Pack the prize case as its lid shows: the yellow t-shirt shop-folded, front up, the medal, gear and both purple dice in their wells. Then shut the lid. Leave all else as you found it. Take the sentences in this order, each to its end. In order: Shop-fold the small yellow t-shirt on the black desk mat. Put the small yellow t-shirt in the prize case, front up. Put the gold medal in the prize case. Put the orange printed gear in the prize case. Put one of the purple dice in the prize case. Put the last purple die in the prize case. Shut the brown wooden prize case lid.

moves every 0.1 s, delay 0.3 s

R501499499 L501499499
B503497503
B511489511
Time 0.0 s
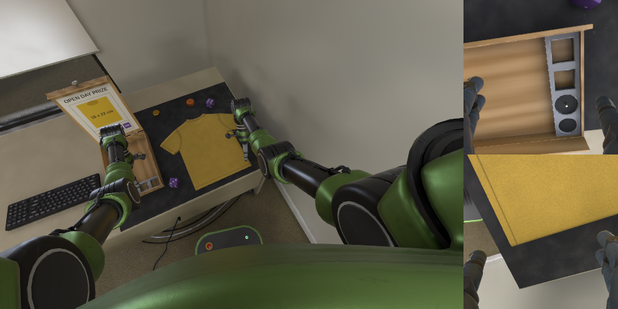C563 R517721374500600500478500598126t500425646i512574647m488574647e538634315 L389721339500600500522500402126t500575645i512426647m488426647e423636284 E488564

B522478522
B532468531
B540461538
B545457542
B546457544
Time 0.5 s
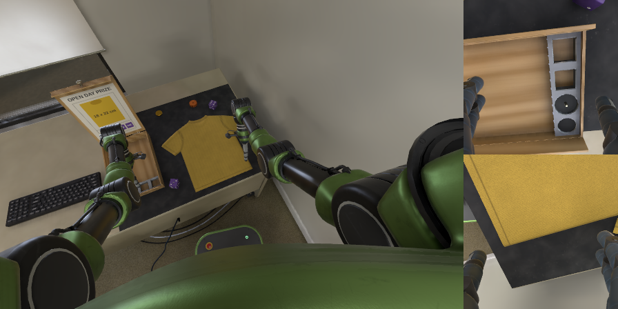C563 R520718381501600500477500597126t500425646i512574647m488574647e542631324 L392718345500600500523500403126t500575645i512426647m488426647e427633292 E488564

B542460541
B535466535
B526474527
B516484517
hold
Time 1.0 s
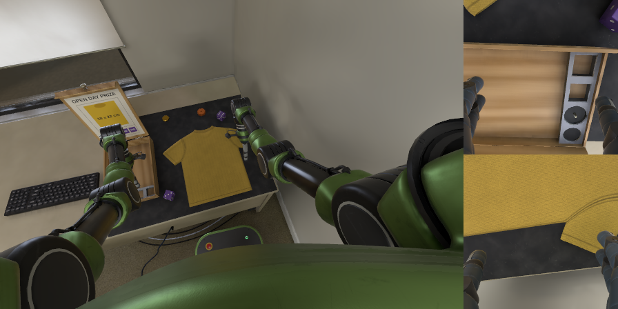C564 R514724371500600499478501597126t500425646i512574647m488574647e534636309 L386724335500600500522500403126t500575645i512426647m488426647e419639278 E488564

hold
hold
hold
hold
hold
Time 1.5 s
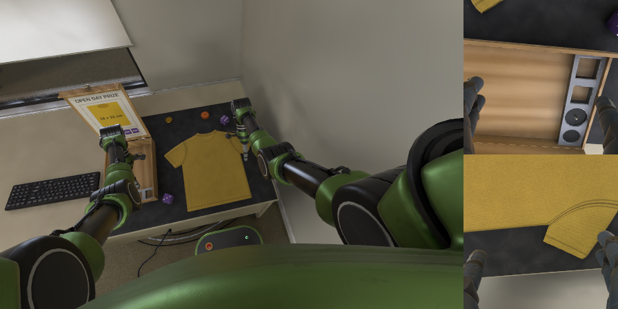C564 R512724366500600500478500598126t500425646i512574647m488574647e533638307 L384724332500600500522500402126t500575645i512426647m488426647e418640276 E488564

hold
hold
hold
hold
hold
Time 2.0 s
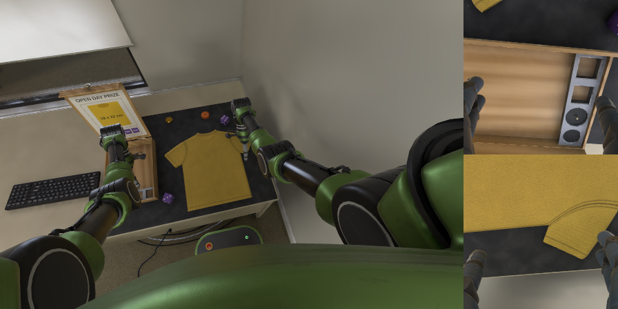C564 R517718370500600500479501598126t500425646i512574647m488574647e537631310 L388718336500600500521500402126t500575645i512426647m488426647e422633280 E488564

hold
hold
hold
R500499497501501500500t500506500i500494500m500494500 L501499499501499500500t500493500i500507500m500507500
R499499495502502501500t500512500i500488500m500488500 L501499499502497500500t500488500i500512500m500512500
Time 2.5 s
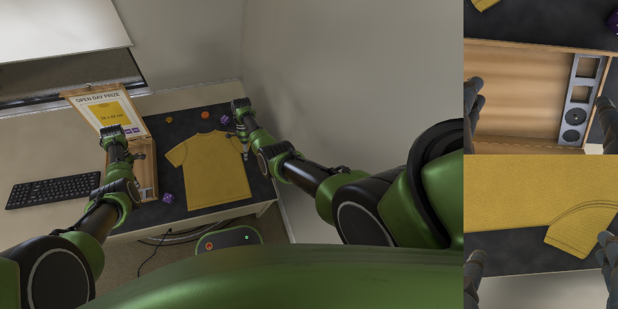C564 R517718371500600500479500598126t500425646i512574647m488574647e537631311 L388718337500600500521500402126t500575645i512426647m488426647e422633281 E488564

R497499493503503501500 L502499499503495500500t500488500i500512500m500512500
R496500492504504502500t500511499i500490499m500490499 L503499500503493500500t500489500i500511500m500511500
R495499491505506502500t500511500i500489500m500489500 L504499500504492500500t500489500i500511500m500511500
R494499488506507502500t500511500i500489500m500489500 L504499501505490500500t500489500i500511500m500511500
R492497486507509502500t500512500i500488500m500488500 L505498501506488501500t500489500i500511500m500511500
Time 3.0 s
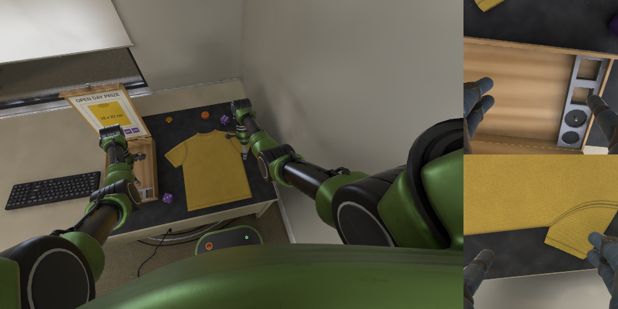C564 R516718369500600501481499598109t500436646i512562647m488562647e538632308 L388718337500600502524502403108t500563646i512438647m488438647e422634280 E488564

R490496482508509503500t500511500i500489500m500489500 L506497501507486501500t500489500i500511500m500511500
R488496480508510503500t500511500i500488500m500488500 L507495502508485501500t500489500i500511500m500511500
R487496478509511504500t500512500i500488500m500488500 L508494502508484500500t500489500i500511500m500511500
R486496477508512504500t500512500i500488500m500488500 L509494503508483500500t500489500i500512500m500512500
R485495476507513504500t500512500i500488500m500488500 L509494504506482499500t500488500i500512500m500512500
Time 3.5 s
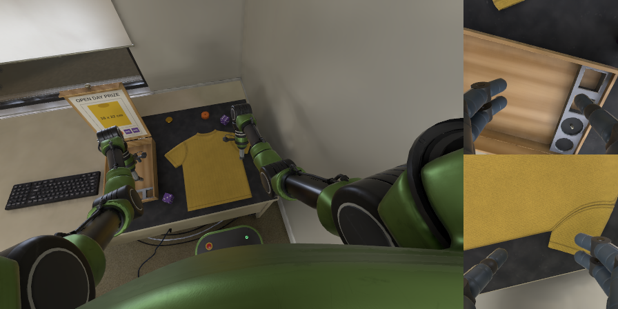C564 R513717365498599510491490599076t500453646i512546647m488546647e540638299 L390718337499600508538508408076t500547646i512454647m488454647e423636276 E488564

R483495476504514503500i500492500m500492500 L510494505505480498500t500488500i500512500m500512500
R482495475501514503500t500507498i500494499m500494499 L510494506503479497500t500493498i500505499m500505499
R480495475499515503500t500503500i500497500m500497500 L510493507502478496500t500497500i500503500m500503500
R479494473498515503500t500506499i500495499m500495499 L511493508501477496500t500494499i500505499m500505499
R478493473498515503500t500514497i500489498m500489498 L511492509501477496500t500486497i500511498m500511498
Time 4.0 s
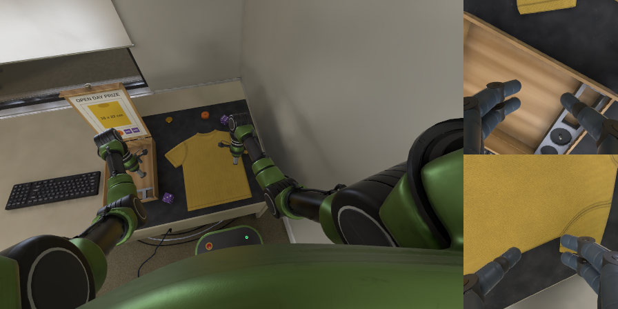C564 R507716357496598520508481598045t500469646i512531647m488531647e543645285 L393716340496599516558516420043t500530646i512470647m488470647e426640271 E488564

R478493471498515503500t500503500i500498500m500498500 L512491510501477496500t500497500i500502500m500502500
R477492472498515503500t500508498i500493499m500493499 L512490511501477496500t500503501
R477492471498515503500t500493502i500504501m500504501 L512490511501477496500
R477492472498515503500i500503501m500503501 L512490511501477495500
R477492472498515503500 L512490512501477496500
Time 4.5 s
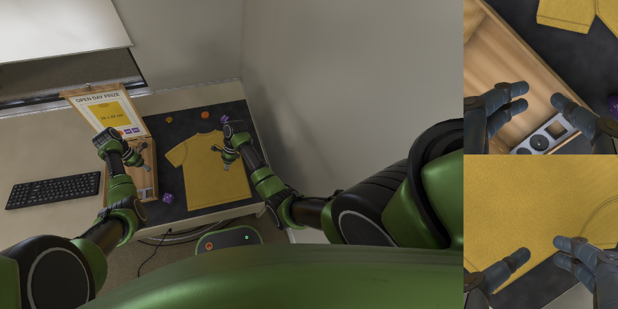C564 R498713346497598519530483594028t500478644i512523646m488523646e544647276 L397713344496599517582513444029t500523645i512476646m488476646e426640269 E488564

R477491473498515503500 L512489512501478496500
R477491473498514503500 L512489512500478496500
R477490474498513502500 L511489512500479497500
R478491474497512501500 L511489512499480497500
R478490474497511501500 L511489512498480498500
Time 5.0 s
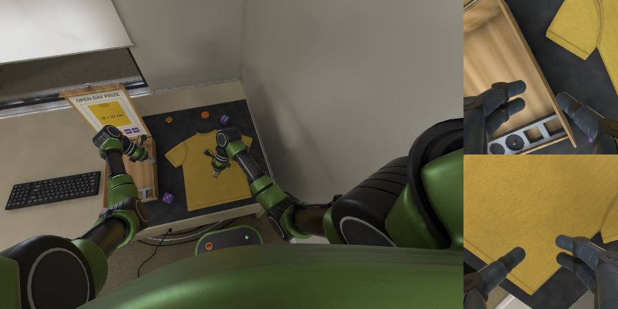C564 R488710336497599517548487587036t500473645i512526647m488526647e546648269 L401709349496599516595509471035t500527646i512474646m488474646e427641269 E488564

R478489475496511501500 L511488512498480498500
R478489475496511501500 L511488513498480498500
R478488475496511501500 L512488513498481498500
R478488475497511501500 L512487513498481497500
R478487475497511501500 L512487513498481497500
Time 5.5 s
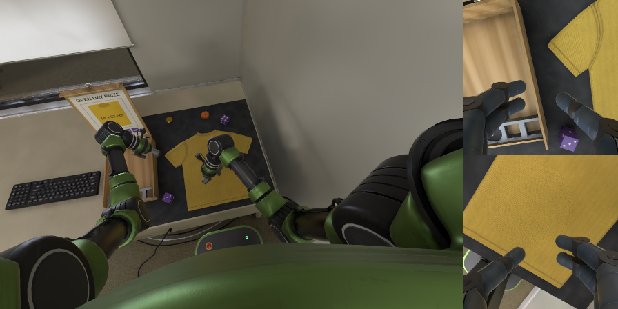C564 R480707327498599513561491579036t500473645i512526647m488526647e546649266 L405705353495599512600505497035t500527646i512474646m488474646e428641270 E488564

R478486475497511501500 L511487513498480497500
R478486475496511501500 L511487514498480498500
R478486476496511501500 L511487514498480498500
R478486476496511501500 L512486514497481498500
R478485476497511500500 L512486514497481498500
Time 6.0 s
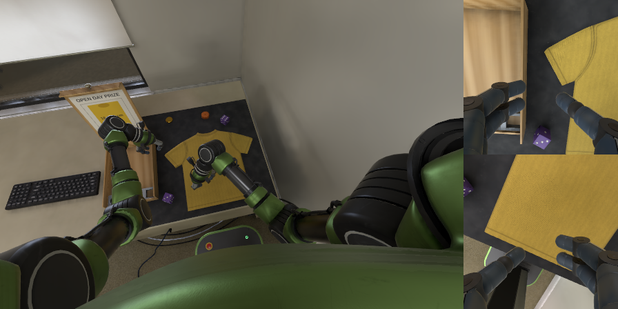C564 R471702317499600509572494569036t500473645i512526647m488526647e546649264 L409701359496600508597502523035t500527646i512474646m488474646e430640271 E488564

R478484476497511500500 L512485515498481498500
R478484477497510500500 L511485515498481498500
R479485478496510501500 L511486514498482498500
R481486480497509501500 L510487513498483498500
R483487482497509501500 L509488512498485498500
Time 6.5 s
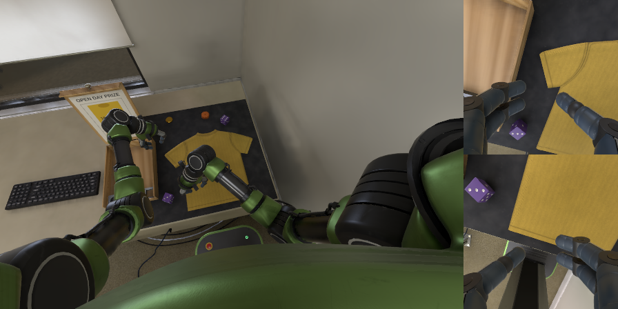C564 R463697309500600505581496559036t500473645i512526647m488526647e545649264 L413696364497600504590501544035t500527646i512474646m488474646e430640273 E488564

R486488484498507501500 L508489510499487498500
R488490486498506501500 L507490508499489498500
R491491489498505500500 L506492506499491499500
R493493491499504500500 L504494505499493500500
L503496503500495500500
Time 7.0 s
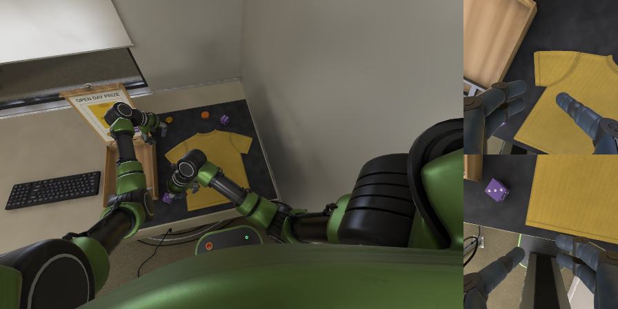C564 R455692302500600501587499549036t500473645i512526647m488526647e543649264 L417691369500600501578500563035t500527646i512474646m488474646e432638276 E488564

hold
hold
hold
hold
hold
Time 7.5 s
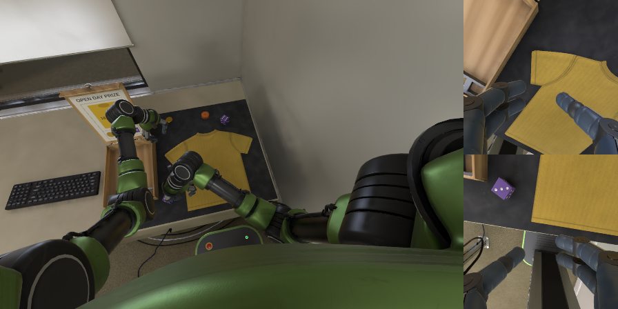C564 R453690300500600500589500546036t500473645i512526647m488526647e542649264 L418690371500600500573500568035t500527646i512474646m488474646e432638276 E488564

hold
R502499499 L501498498
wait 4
R501501499 L502501499
R501505499e499505501 L502505499e500505502
R501512499e499512501 L502512499e500511502
R501520499e499520501 L501519499e499519502
R501527499e500525500 L501527499e499524502
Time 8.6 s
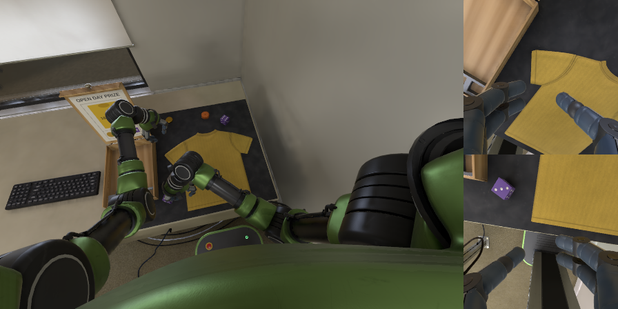C564 R454690300500600500589500546036t500473645i512526647m488526647e543649264 L418690370500600500573500568035t500527646i512474646m488474646e432639276 E488564

R501532499e500528500 L500532500e499527502
R501534499e500529500 L501533500e499528502
R501531499e499529501 L501530500e499529502
R501529499e499529501 L501528499e500529501
R501528499e499529501 L501527499e500529501
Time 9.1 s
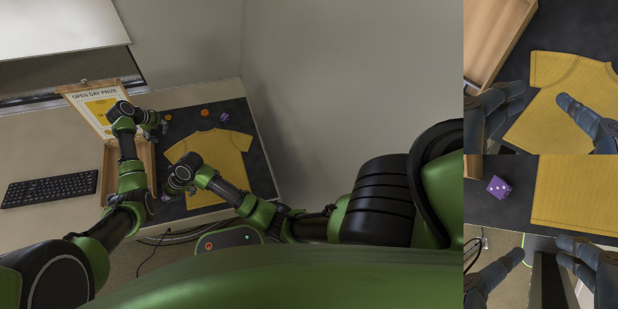C564 R451696301500600500589500546036t500473645i512526647m488526647e540653266 L414696371500600500573500569035t500527646i512474646m488474646e429643277 E488564

R501529499e499529501 L501528499e500529501
R501529499e499529501 L501529499e499529502
R501528499e499529501 L501528499e499529502
R500527499e499529501 L501528499e499529502
R500528499e499529501 L500528499e499529502
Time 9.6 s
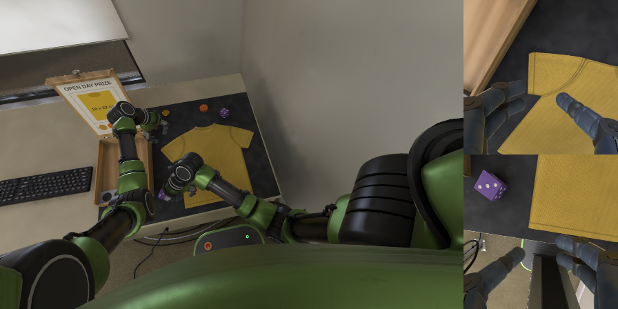C564 R452698299500600500589500546036t500473645i512526647m488526647e541655263 L416697370500600500573500568035t500527646i512474646m488474646e430644275 E488564

R500528499e499529501 L500528499e499529502
R501530500e499529501 L500529499e499529502
R501529500e499529501 L501528499e500529502
R501529500e499529501 L501528499e500529502
R501526499e499529501 L501525499e500529502
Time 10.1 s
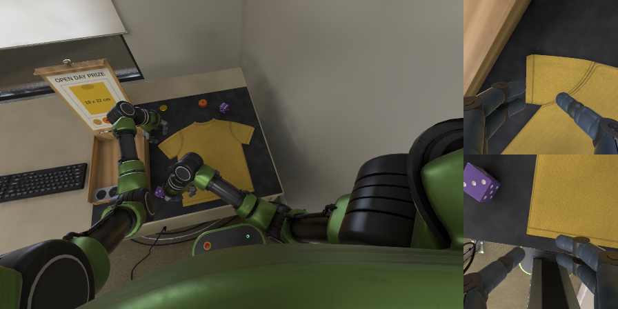C564 R451696301500600500589500545036t500473645i512526647m488526647e540653264 L416696372500600500574500568035t500527646i512474646m488474646e429643277 E488564

R501520499e499528501 L501520499e500527502
R501513499e499520501 L501513500e500519502
hold
hold
L501500499
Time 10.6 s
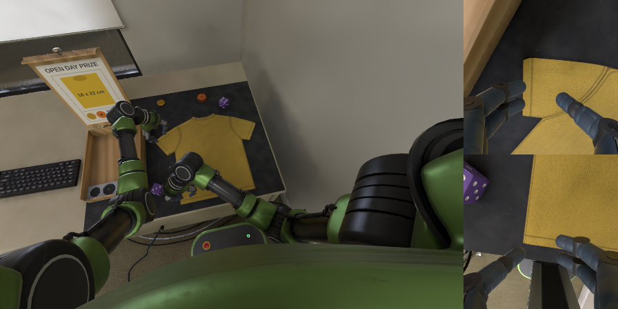C565 R452696301500600500588500547036t500473645i512526647m488526647e541653266 L415696371500600500572500569035t500527646i512474646m488474646e430643277 E488564

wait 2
R501502500 L501502499
R501504500 L501504499
R502508500 L501508499
R502511500 L501511499
R502514500 L502514500
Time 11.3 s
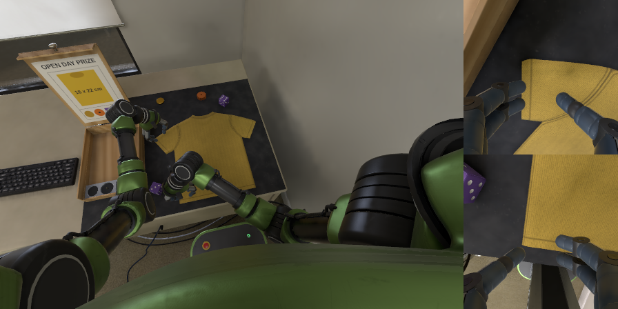C565 R450697298500600500589500546036t500473645i512526647m488526647e539656263 L414697368500600500573500569035t500527646i512474646m488474646e429645274 E488564

R503515500499500500500 L502515500
R503515500 L502515500
R503515500 L501514500
R502512500 L501512500
R502510499 L501510500
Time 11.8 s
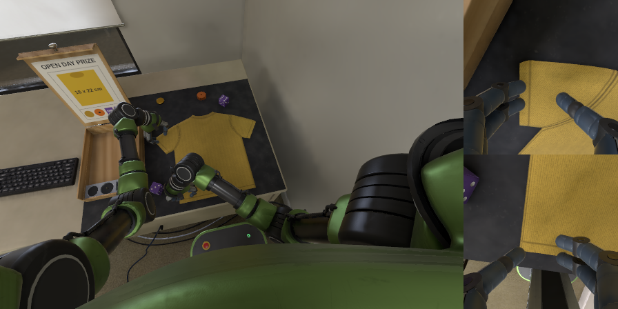C565 R451702298500600500589500546036t500473645i512526647m488526647e540656262 L414702368500600500573500569035t500527646i512474646m488474646e429645274 E488564

R501506499
hold
hold
hold
hold
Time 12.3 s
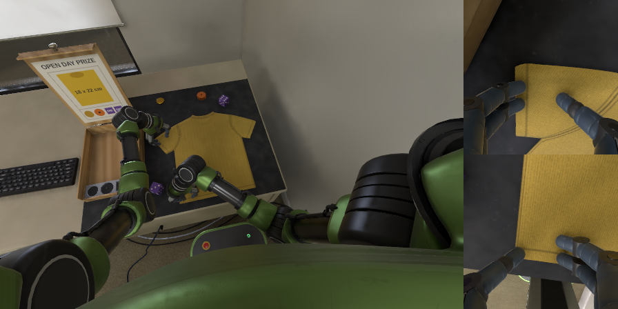C565 R451706299500600499589500546036t500473645i512526647m488526647e540656262 L414706369500600500573500569035t500527646i512474646m488474646e429645275 E488564

R501500500 L501500499
R501501500 L501501499
R501503500 L501503499
R501503499 L501504499
R501504499 L501504499
R501504499 L501504499
hold
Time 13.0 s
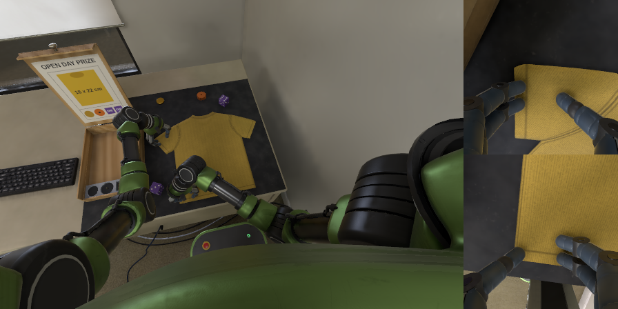C565 R451707299500600499589500546036t500473645i512526647m488526647e540656262 L414707369500600500573500569035t500527646i512474646m488474646e429645275 E488564

Lt500501500
L501503499
hold
R500502499
L501502499
hold
Lt500502500
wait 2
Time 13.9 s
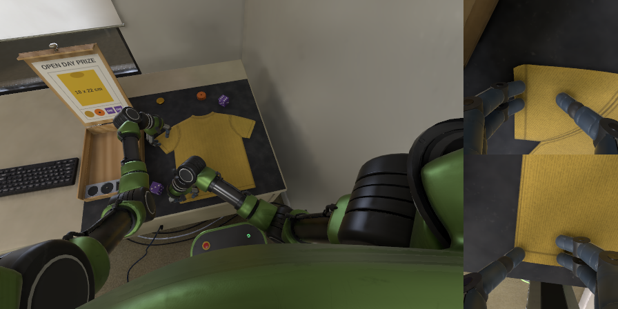C564 R454705300500600500589500546036t500473645i512526646m488526646e543653264 L418705371500600500573500568035t500527645i512474646m488474646e432643277 E488564

R501502500t500503500i500498500m500498500 Lt500498500i500502500m500502500
R502502500t500509498i500494499m500494499 L502502500t500492498i500506499m500506499
R503502501t500516495i500488497m500488497 Lt500483495i500513497m500513497
R504502501t500524490i500481494m500480494 L503503501t500476490i500520494m500520494
R504501501t500521491i500481494m500481494 L504502502t500478491i500519494m500519494
R504500501t500513495i500486496 Lt500486495i500514496m500514496
R504500501t500505500i500492499m500492499 L504500502t500494500
R504502500t500502501i500495500m500496500 L503500501t500499502i500504500m500503500
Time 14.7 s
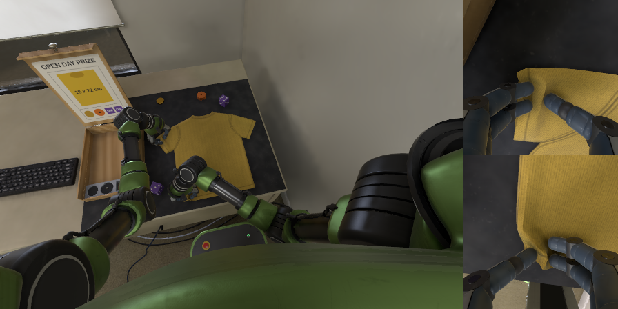C565 R452708299500600499589500546000t500495638i512510642m488510642e541656262 L415708369500600500573500569000t500505637i512490642m488491642e429645275 E488564

R504503501t500503500i500495499m500495499 L503502502t500499502i500504500m500504500
R504504501t500503500i500495499m500496499 L503503502t500501502i500503500m500503500
R504504501t500505499i500494498m500494498 L504503502t500499501i500504500m500504500
R505503501 L504503502
R505503502t500512494i500489496m500489496 L504503502t500492497i500509497m500509497
